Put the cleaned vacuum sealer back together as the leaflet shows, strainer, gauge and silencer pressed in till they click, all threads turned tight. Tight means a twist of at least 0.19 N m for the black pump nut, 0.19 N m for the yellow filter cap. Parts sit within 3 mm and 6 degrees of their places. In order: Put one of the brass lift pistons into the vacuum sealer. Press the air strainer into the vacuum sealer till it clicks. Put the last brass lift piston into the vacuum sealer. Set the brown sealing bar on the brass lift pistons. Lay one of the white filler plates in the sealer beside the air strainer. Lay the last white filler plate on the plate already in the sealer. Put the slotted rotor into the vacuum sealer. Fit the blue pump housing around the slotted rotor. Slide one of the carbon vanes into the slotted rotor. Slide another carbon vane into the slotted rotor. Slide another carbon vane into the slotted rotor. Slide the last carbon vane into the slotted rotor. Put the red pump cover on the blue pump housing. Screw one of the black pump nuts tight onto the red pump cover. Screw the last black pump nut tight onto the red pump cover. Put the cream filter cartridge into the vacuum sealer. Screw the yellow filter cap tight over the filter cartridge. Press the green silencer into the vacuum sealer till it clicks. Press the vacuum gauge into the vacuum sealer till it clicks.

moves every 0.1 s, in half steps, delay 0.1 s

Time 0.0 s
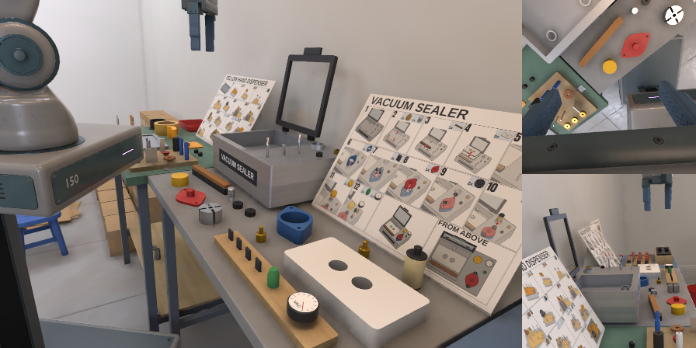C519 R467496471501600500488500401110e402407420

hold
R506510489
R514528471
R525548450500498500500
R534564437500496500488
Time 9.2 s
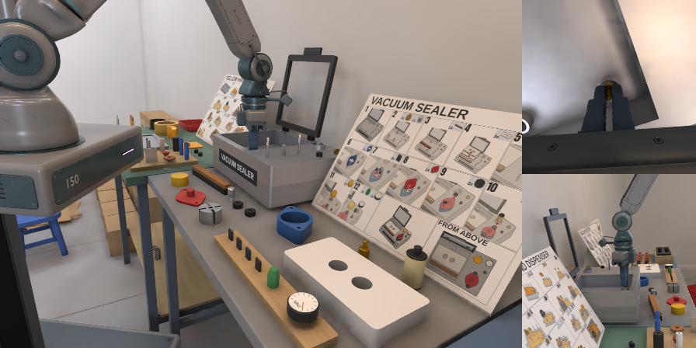C519 R498564479501600500518500402006e452435451

hold
hold
R500500500500500500512
hold
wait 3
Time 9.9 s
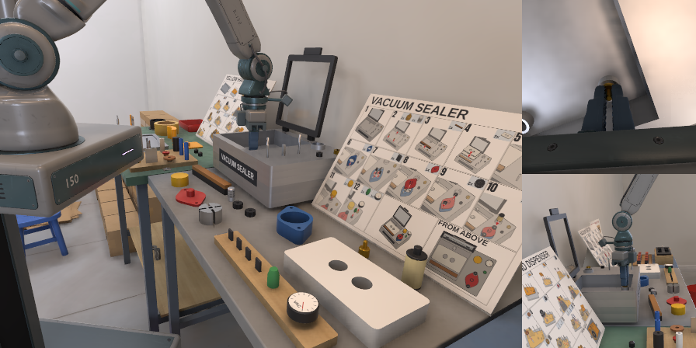C519 R498564479501600500518500402008e452435451

hold
R499500499
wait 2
R500498500
R500484500
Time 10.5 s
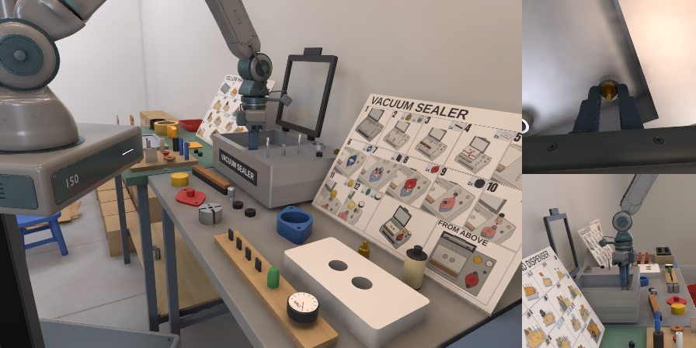C519 R498564479501600500518500402018e452435451

R499464496
R491444481500498494500
R484436461503494489514
R472452431505490479500
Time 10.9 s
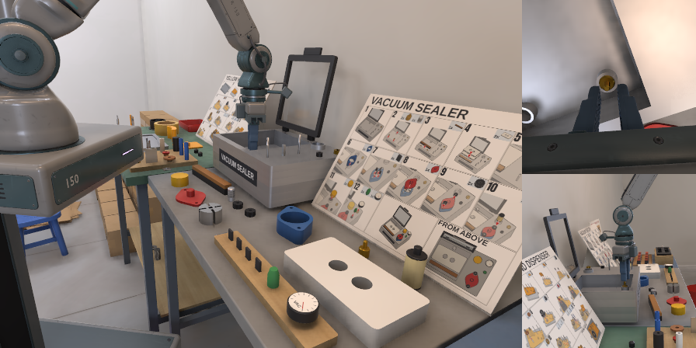C519 R498557478502600500519500402018e448431448

R464482403507488472504
R460520396507486469500
R464548403507488472500
R471568426505490479500
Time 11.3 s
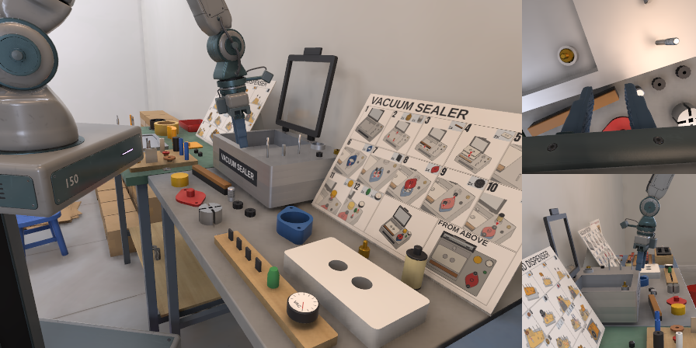C519 R490553460520598506527500404034e438420438

R480576451504494486500
R490568474500496492500
R498554489
R499530496
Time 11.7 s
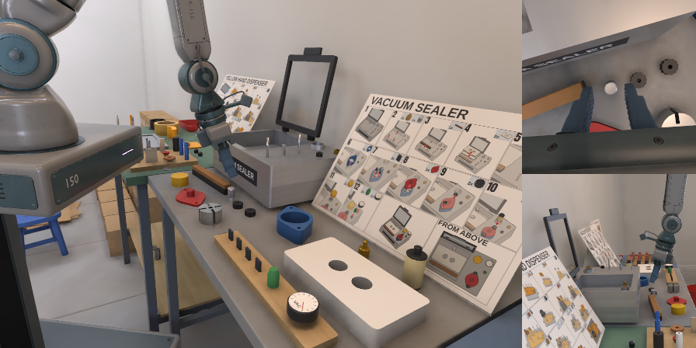C519 R486567449531595510532500405034e447426440

hold
hold
hold
R501516501503500500500
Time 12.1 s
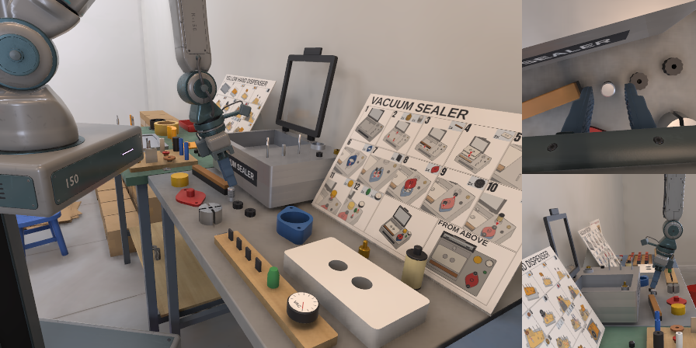C519 R486571448531595510532499405034e451430442

R500530503
R501536501
R501532501
R500524500
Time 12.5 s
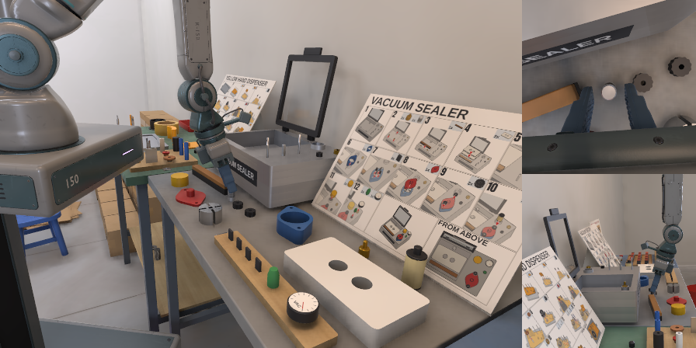C519 R486576449531594511532501405034e455434443

R500516500
hold
hold
R500500500500502500466
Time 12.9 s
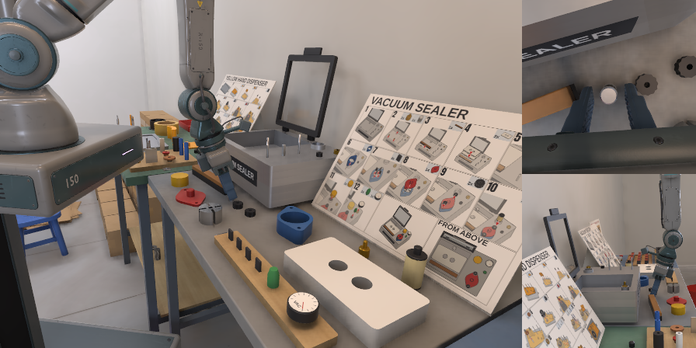C519 R486580449531594511532501405034e458437445

hold
hold
hold
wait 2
R500488500
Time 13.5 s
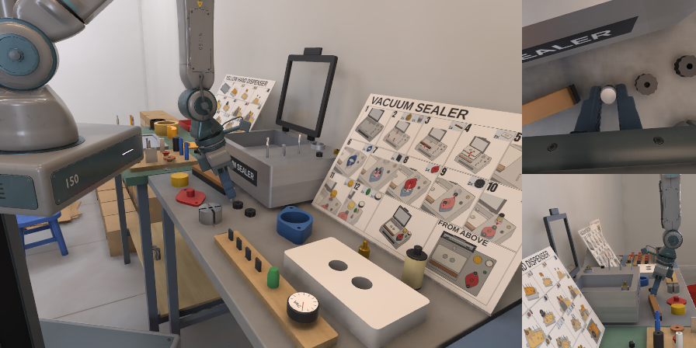C519 R486580449531594511532500405016e458437445

R500472500
R501444501
R504418507
R510398520500498500500
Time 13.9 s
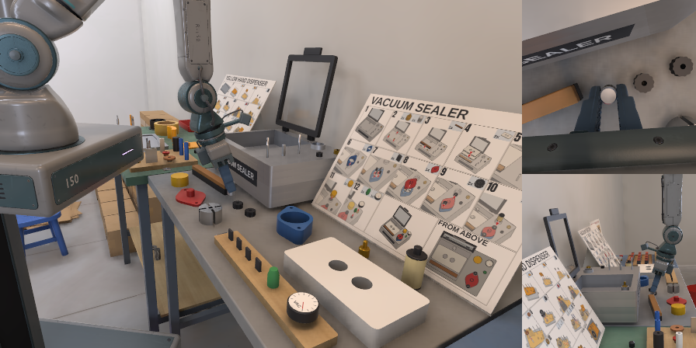C519 R486574449531594511532500405016e453432442

R520392534500496500500
R533398554500496500500
R545412573500496500500
R554434589500494500500
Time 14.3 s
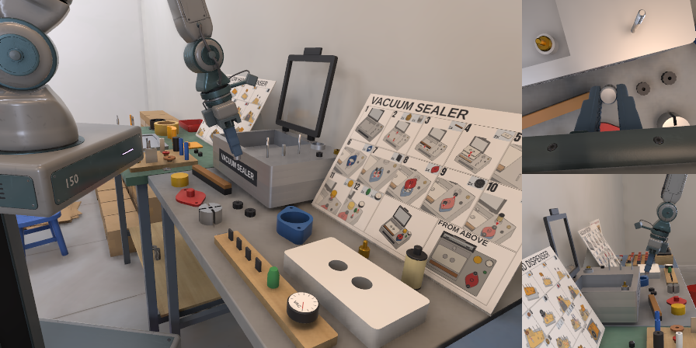C519 R490552456531594511534500406016e436418435

R560456599500492500500
R563478605500492500500
R564496607501492499500
R564512607501492499500
